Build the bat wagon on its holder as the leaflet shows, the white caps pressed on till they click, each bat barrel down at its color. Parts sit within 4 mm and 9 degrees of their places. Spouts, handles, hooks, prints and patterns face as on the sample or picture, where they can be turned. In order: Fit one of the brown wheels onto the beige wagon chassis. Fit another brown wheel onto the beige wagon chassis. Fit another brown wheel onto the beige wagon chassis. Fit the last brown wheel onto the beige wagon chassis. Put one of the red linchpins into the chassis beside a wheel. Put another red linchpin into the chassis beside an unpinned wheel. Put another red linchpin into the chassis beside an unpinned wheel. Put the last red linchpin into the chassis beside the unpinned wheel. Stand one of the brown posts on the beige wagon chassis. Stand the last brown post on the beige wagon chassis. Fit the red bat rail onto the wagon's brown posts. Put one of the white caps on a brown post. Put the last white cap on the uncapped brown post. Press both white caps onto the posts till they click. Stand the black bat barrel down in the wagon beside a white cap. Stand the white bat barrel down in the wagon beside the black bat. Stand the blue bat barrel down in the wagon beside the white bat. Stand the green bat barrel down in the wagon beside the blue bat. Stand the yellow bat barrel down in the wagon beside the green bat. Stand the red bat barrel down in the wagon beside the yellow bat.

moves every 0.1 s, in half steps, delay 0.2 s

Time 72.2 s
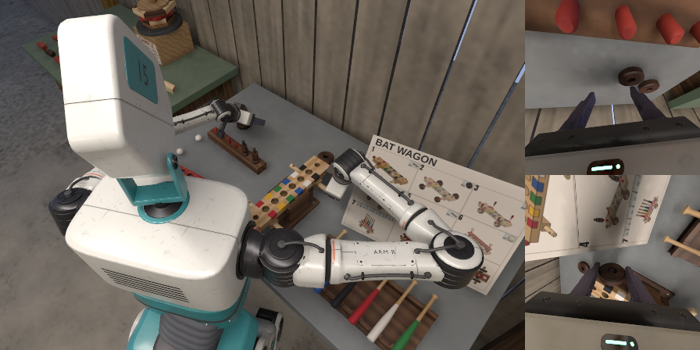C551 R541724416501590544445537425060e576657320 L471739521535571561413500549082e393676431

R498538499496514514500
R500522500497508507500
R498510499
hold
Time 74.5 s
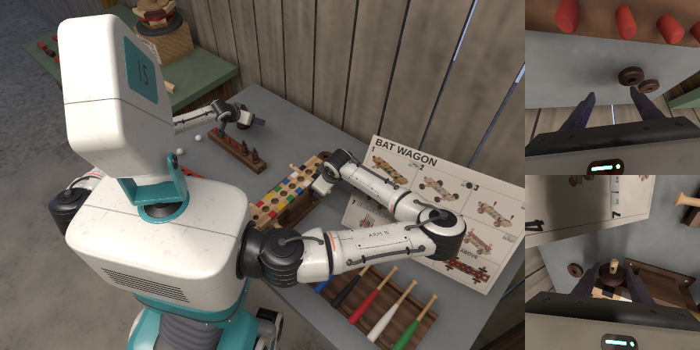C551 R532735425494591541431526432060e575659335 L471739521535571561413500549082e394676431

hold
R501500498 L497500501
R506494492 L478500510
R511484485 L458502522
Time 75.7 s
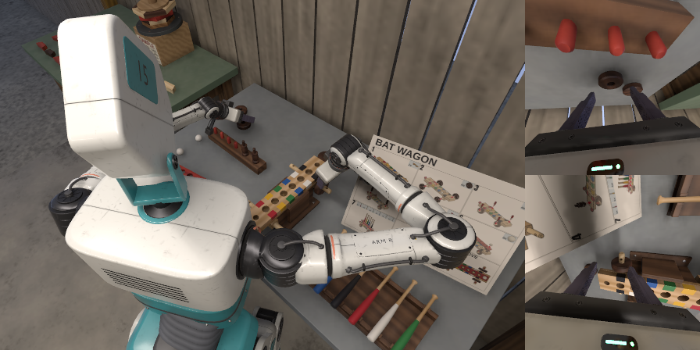C551 R537718425497590543417522448074e576656329 L460739527535571561413500549082e387677431

R508496601501532509500e478492588
R507502603501532509500e472498588
R506506600501532507500e467502584
R504514593501532507500e464506576
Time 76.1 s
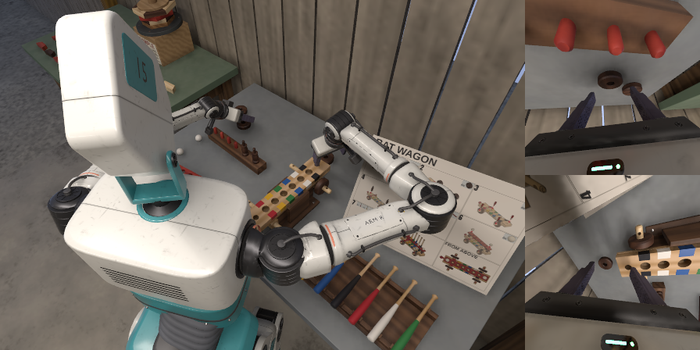C551 R538716445501590543406515470084e573654347 L460739527535571561413500549082e388676431

R505526580502532510500e463506567
R507538566502534510500e465512557
R507552551503534508500e471524544 Le498502499
R504566536503532508500
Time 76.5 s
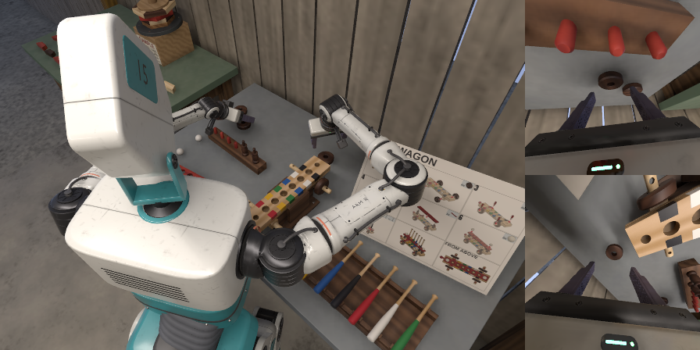C551 R539720464505591542400508494084e565654364 L460739527535571561413500549082e387677431

R502572522501530507500
R502568512501526507500
R501552503502518505500
R503532499501510503500
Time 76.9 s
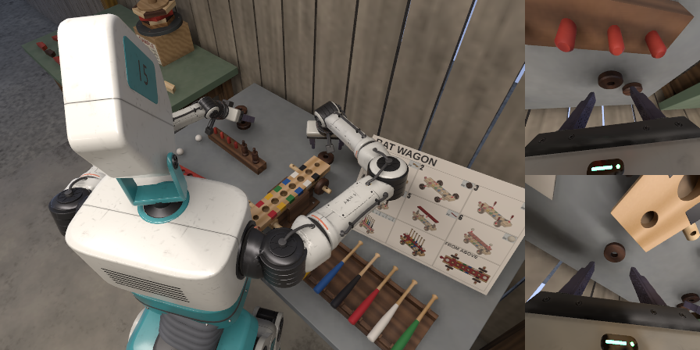C551 R540734471509591541402502518084e559660373 L460739527535571561413500549082e387677431

R500514500
R500504500
hold
hold
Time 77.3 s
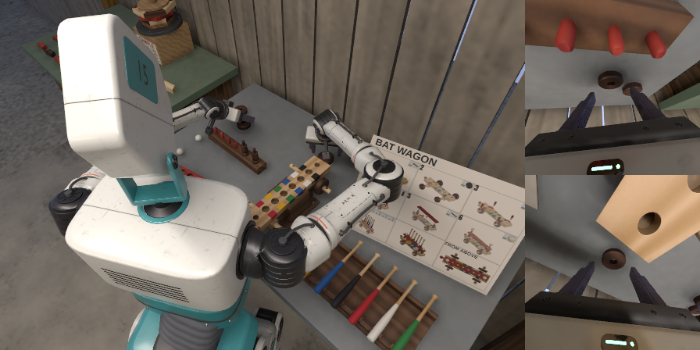C551 R540740471510591541403500525084e557664374 L460739527535571561413500549082e387677431

L500508500
L500516500
L503528499
L503534499e516508498
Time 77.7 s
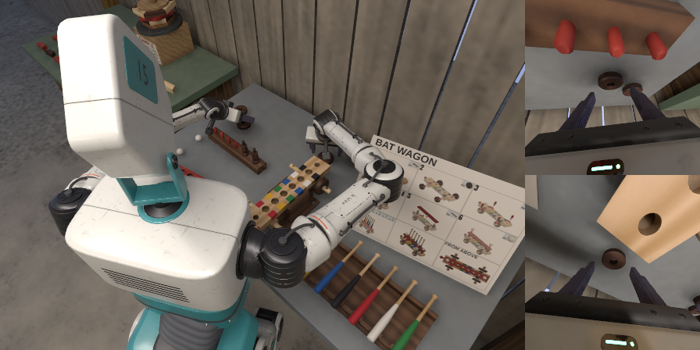C551 R540740471510591541403500524084e557664374 L460740527535571561413500549082e388677431

L500528500e513506499
L499516502
L501510498
hold
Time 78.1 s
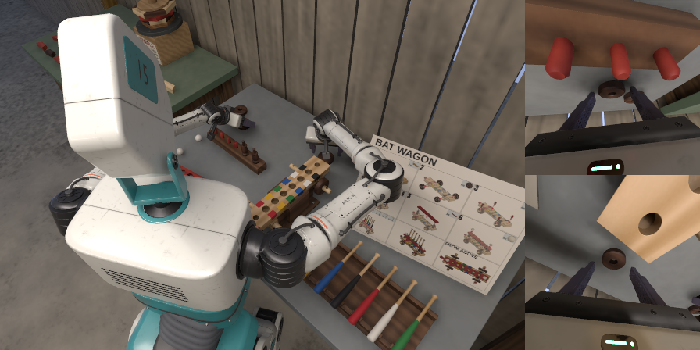C551 R540740471510591541403500524084e557664374 L461746527535571561413500549082e390679430

hold
L497500501499498502460
L500500500499498502460
L500500500500500500460
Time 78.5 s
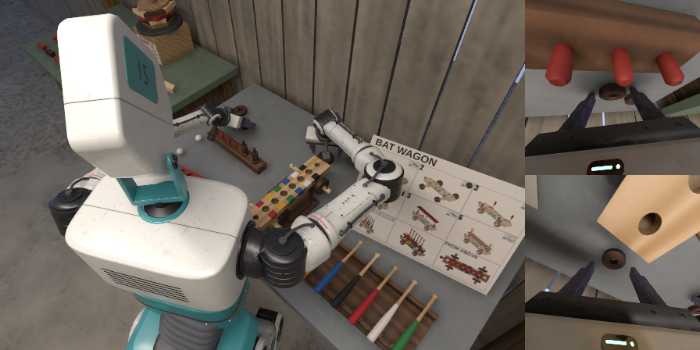C551 R540740471510591541403500524084e557664374 L461747527535571561413500549082e391680430

L499500502500500500460
L499500502500500500460
L500500500500500500490
L500500500500500500490
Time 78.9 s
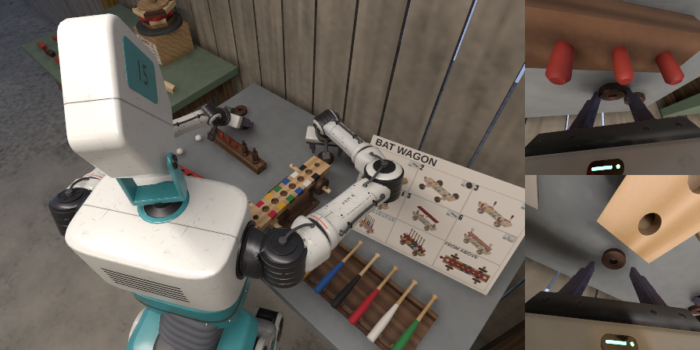C551 R540740471510591541403500524084e557664374 L461747527534571561413500549059e391680430

L500500500500500500490
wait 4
L498488499
L500476496
L501462483494496498500
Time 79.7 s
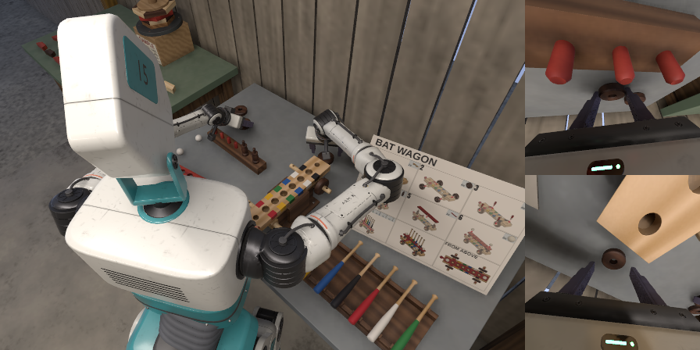C551 R540740471510591541403500524084e557664374 L461747527534571561413500549059e391680430

L502454464484492496500
L500454444474488494500
L501458429469486491500
L503460421467484491500
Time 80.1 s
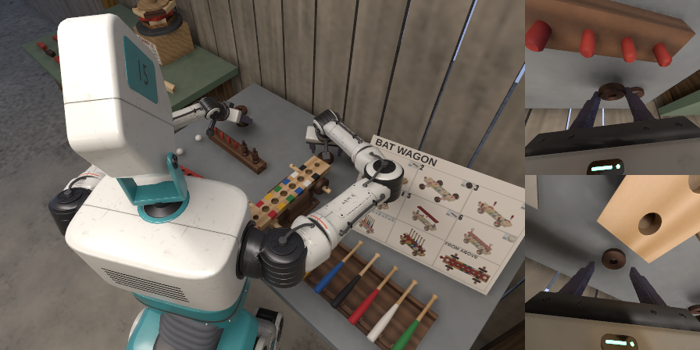C551 R540740471510591541403500524084e557664374 L461738522533575558411505545059e386676431

L503460419467484491500e474468506
L503460419464484492500
L503460419464484492500
L504458417465484490500
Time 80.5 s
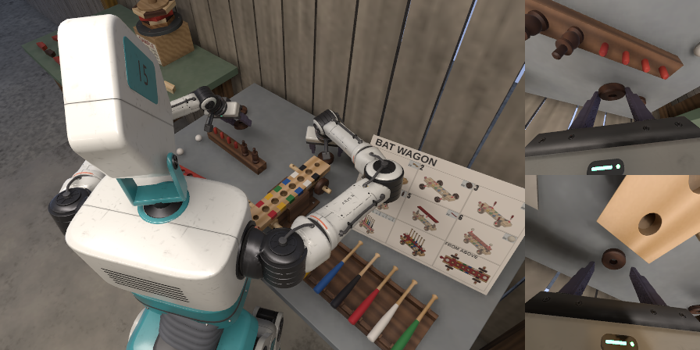C551 R540740471510591541403500524084e557664374 L461730505533584543407521530059e378670433

L504460417465484490500
L506462418464484492500
L506466418464484492500
L506476418465484490500
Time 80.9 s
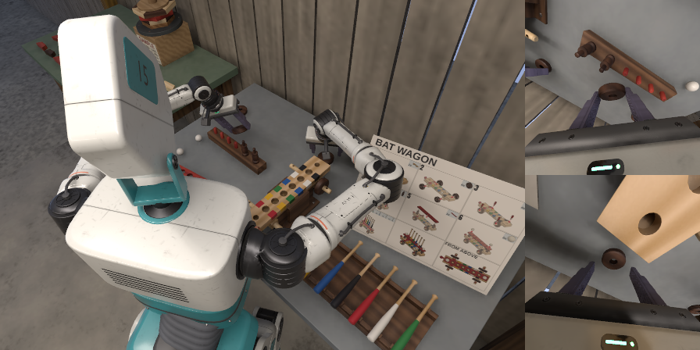C551 R540740471510591541403500524084e557664374 L461721488534590525406532512059e374666433

L506486418465482490500e484502498
L506498418464484492500e478504495
L506508418465484490500
L504520417465484490500
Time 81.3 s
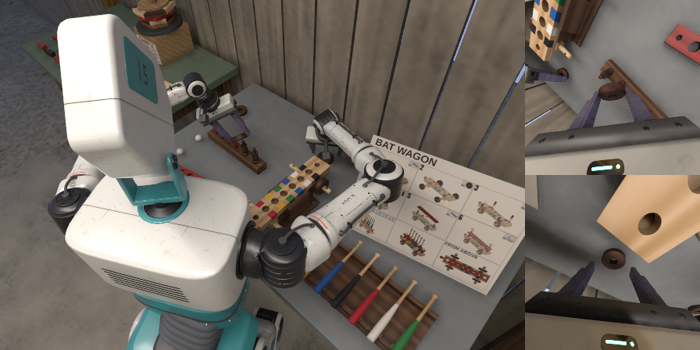C551 R540740471510591541403500524084e557664374 L463716470539592506409539490059e370665432

L504526417465484490500
L506532418467484491500
L508534419467484491500
L506534418466484492500
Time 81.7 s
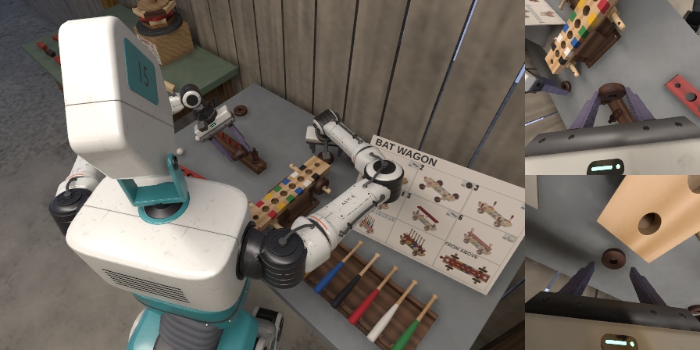C551 R540740471510591541403500524084e558665374 L463721452546588488414540469059e365670431

L506534418466484492500
L506532418467484491500e471536477
L505532422467484491500e467532475
L506530429470486489500
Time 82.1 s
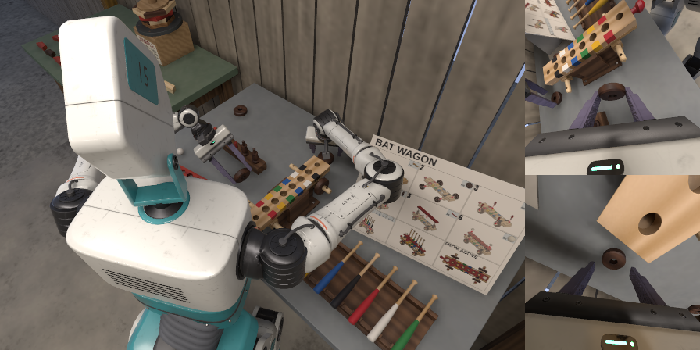C551 R540740471510591541403500524084e558665374 L465728434553580474422535449059e359679427

L506526440475488492500
L503516458483490495500
L502510475488494497500
L501504487
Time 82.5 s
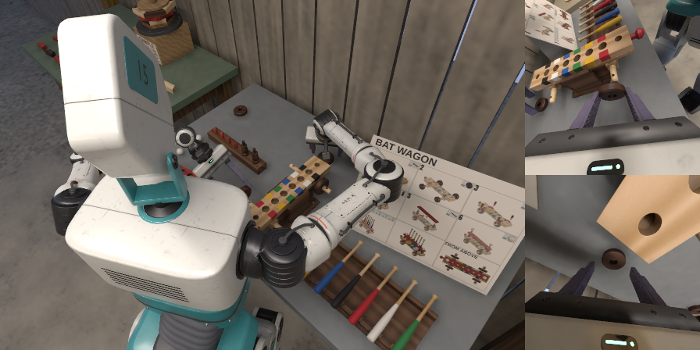C551 R540740471510591541403500524084e557664374 L466734419561570464430528434059e353686422

hold
hold
hold
L501500498
L504500495502500501500
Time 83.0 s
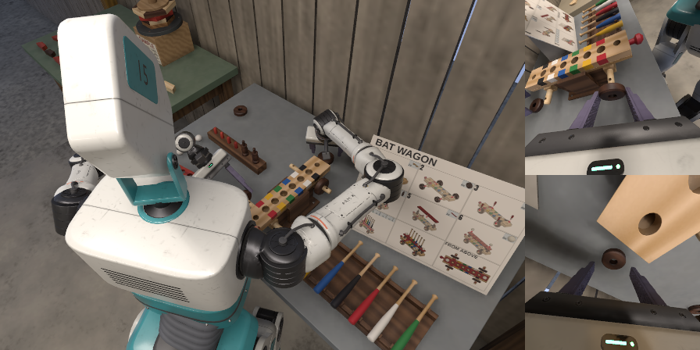C551 R540740471510591541403500524084e557664374 L466735417563568463431526432059e352688421

L509500489
L516500483
L520500478
L523500477
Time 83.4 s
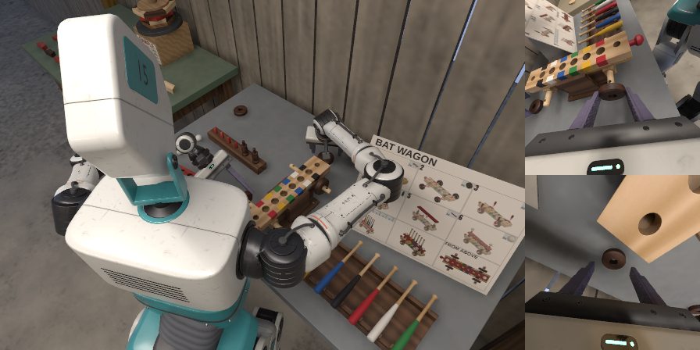C551 R540740471510591541403500524084e557664374 L467735415562569463431526432059e352688421

L525500476
L525500476
L519500480
L515498485
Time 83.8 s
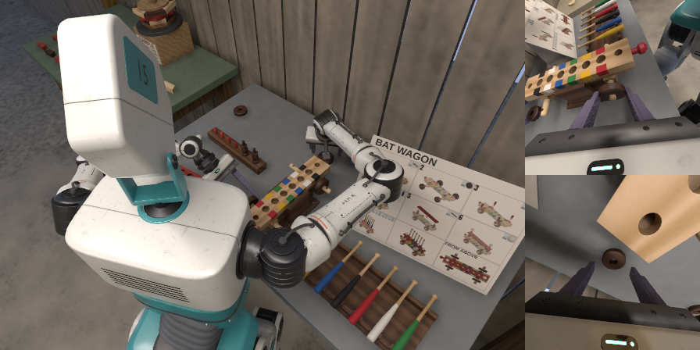C551 R540740471510591541403500524084e557664374 L473735410562569463431526432059e356689422

L510498491
hold
hold
hold
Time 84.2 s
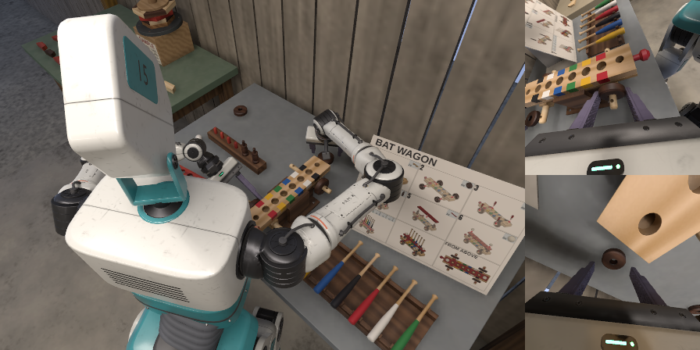C551 R540740471510591541403500524084e557664374 L475735407562569463431526432059e359690423

hold
R500508500
R500516500500502500500
R499528502
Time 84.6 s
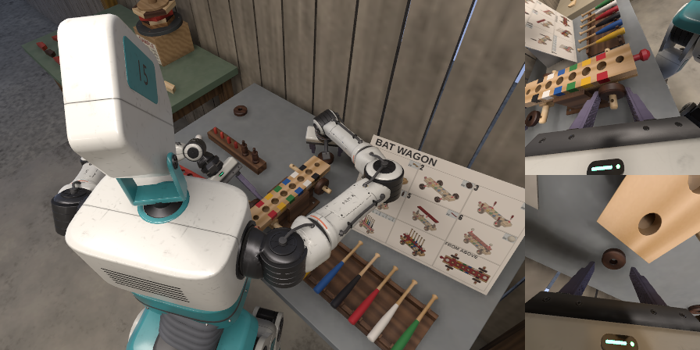C551 R540740471510591541403500524084e557664374 L475735407562569463431526432059e359690422

R499534502
R500530500
R500518500
R501510498
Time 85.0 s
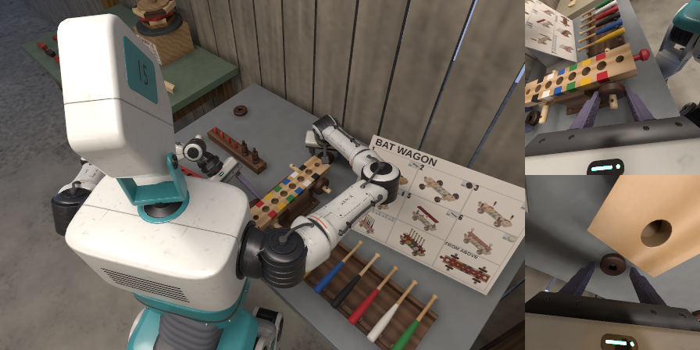C551 R540746471510591541403500525084e556667375 L475735407562569463431526432059e359690422

hold
hold
R500500500500500500460 L500500500499500502514
R500500500500500500460
R500500500500500500460
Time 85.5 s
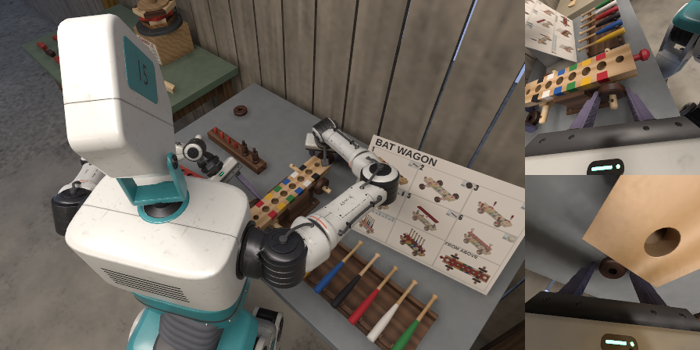C551 R540748471510591541403500525084e556668375 L475735407562569463431526432059e359690422

hold
R502500501500500500460
R502500501500500500490
R500500500500500500490
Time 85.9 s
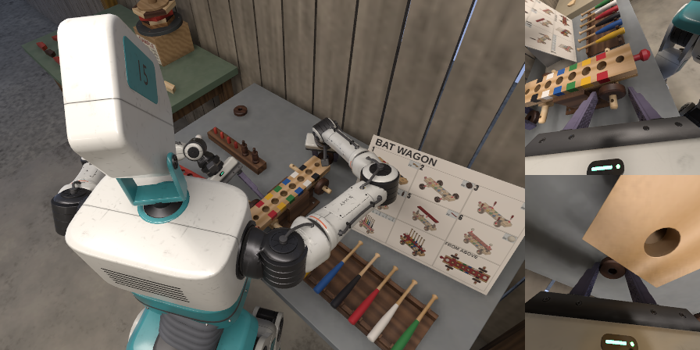C551 R540748471511591541403500525060e556668375 L475735407562569463431525432073e359690423

R500500500500500500490
hold
R500500500
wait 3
R500490500e502486501 L491496505
R498476499 L482492512
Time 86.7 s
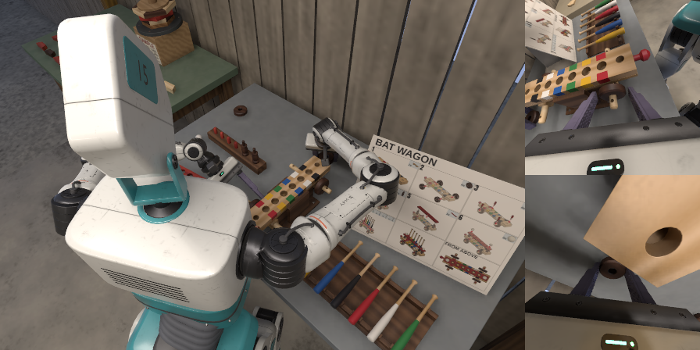C551 R540748471510591541403500525059e556668375 L475735407562569463431525432073e359690423

R492454494498504506500 L468484524502502501500
R484440487493510512500 L454480533506502502500
R478432480488516519500 L436480538510502506500
R468432473484518522500 L422480541514502512500e449458492
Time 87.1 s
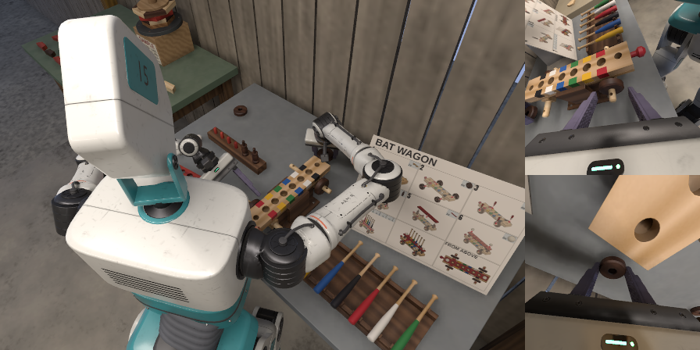C551 R539741470509591540404497527059e557665374 L470732411561570463430526433073e356689422

R464430472485520526500 L412482544517502516500e450452490
R464430472485522526500 L408484544519504517500e448456485
R467430471485522526500 L405484545521504517500e449458481
R464432472485522526500 L405484545521504517500
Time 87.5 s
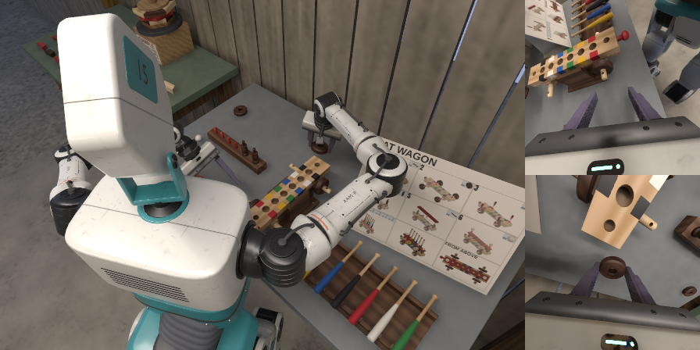C551 R532726465497596529410485542059e558659374 L453728420554579471427527437073e345680420

R463440469483520525500 L407482546520504515500
R459450468483520525500 L407482546518504514500
R454464465485522526500 L405482545517502516500
R451476462485522526500 L407482546519502517500
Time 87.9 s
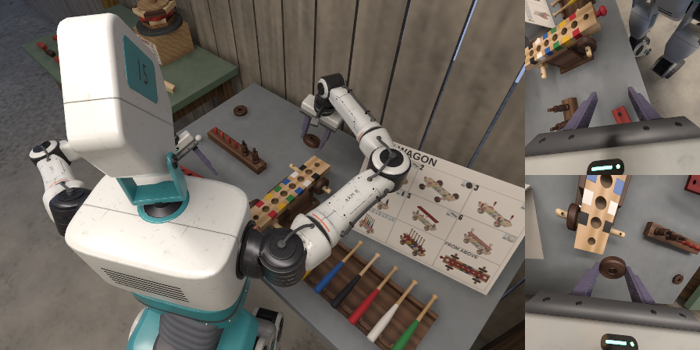C551 R524712458483596520423474558059e558654374 L432724430544588483422528443073e334672415

R450488459485520526500 L407482546521504517500
R446500458485520526500 L405482545519504517500
R449508461486520524500e516514478 L407480546519504517500
R456512466489516521500e516512483 L409482546521502517500
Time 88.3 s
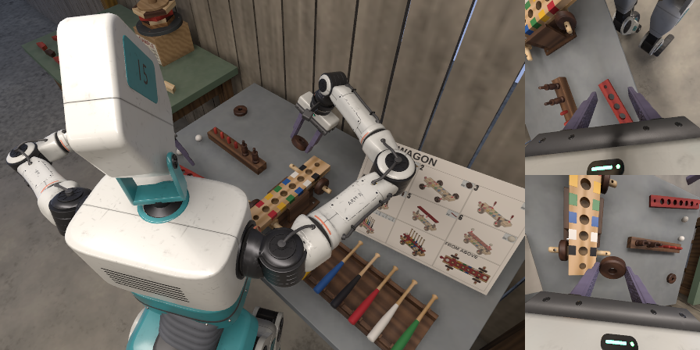C551 R513707450467593513439468573059e560654371 L411720440533594496418527449073e325666408

R470510474492510514500 L418484540520502515500
R481508483494506508500 L432486532516502513500
R492502494 L453490524511502511500
R498502499499500502500 L472494516506500507500
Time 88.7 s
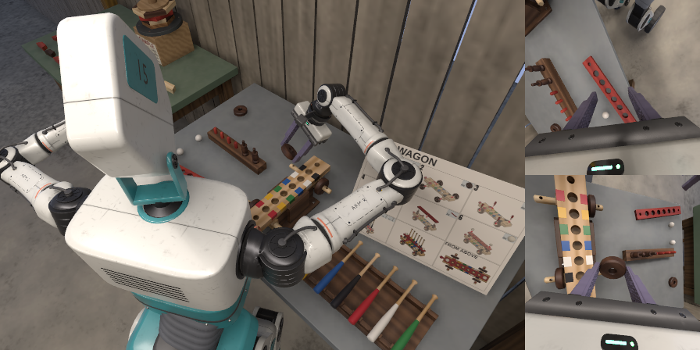C551 R505709443456589511452466581059e563657367 L393716449523597509414524455073e318662400

R500500500 L486498507503500503500
hold
hold
L500500500
